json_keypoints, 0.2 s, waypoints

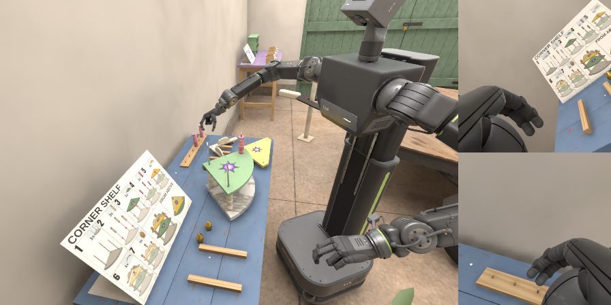R 531 -444 173, 29 42 -86, 82 -57 0, 43, tips 12 12 105, 20 67 106, 5 67 105, -8 33 55, -18 33 50. L 421 379 177, 49 -13 -86, -84 22 -50, 36, tips 13 -15 104, 20 -63 105, 5 -63 105, -9 -34 56, -18 -33 50. Base. Camera 728 619 729, -23 -80 -55, -95 30 -4
{"right": {"points": [495.6, -493.8, 276.6, 505.1, -425.9, 173.3, 556.5, -461.6, 173.5], "thumb": [12.5, 11.5, 104.8], "index": [19.9, 66.5, 105.5], "middle": [5.4, 67.0, 105.3], "ring": [-7.9, 33.3, 55.3], "little": [-17.9, 32.9, 50.0]}, "left": {"points": [362.7, 393.8, 281.0, 397.8, 384.8, 163.3, 444.3, 372.3, 191.3], "thumb": [12.6, -14.9, 104.1], "index": [20.0, -63.5, 105.2], "middle": [5.3, -63.0, 104.8], "ring": [-8.6, -33.8, 55.8], "little": [-17.7, -33.2, 49.8]}, "base": [0.0, 0.0, 0.000]}

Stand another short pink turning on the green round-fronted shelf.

{"right": {"points": [509.0, -544.1, 249.0, 533.7, -479.4, 146.0, 576.2, -525.6, 146.4], "thumb": [12.5, 10.7, 104.8], "little": [-17.8, 32.9, 50.0]}, "left": {"points": [362.6, 393.9, 280.9, 397.6, 385.0, 163.1, 444.3, 372.5, 191.2], "thumb": [12.5, -14.7, 104.1], "index": [20.1, -63.2, 105.0], "middle": [5.3, -63.1, 104.6], "ring": [-8.8, -34.2, 55.6], "little": [-17.4, -33.2, 49.9]}}
